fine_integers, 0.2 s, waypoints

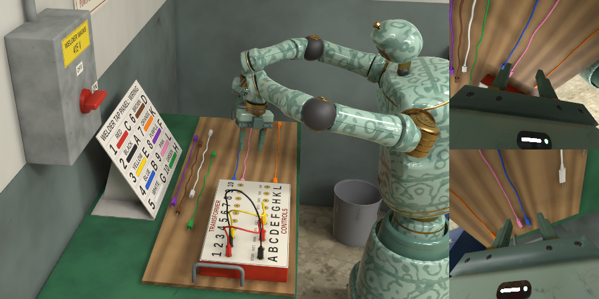R 647 -142 106, 11 -16 -98, 99 -11 13, 52. L 604 127 104, 9 13 -99, -94 -33 -13, 52. Base. Camera 493 1772 993, 10 -87 -48, -99 -12 1
64693,-14198,10646,22122,19541,-319,5160,60377,12679,10442,-24382,17140,63,5159,0,0,0

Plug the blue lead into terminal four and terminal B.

64754,-15486,9235,21109,19375,-2165,5160,61749,14588,9042,-22912,17836,1750,5159,-3,-16,-1
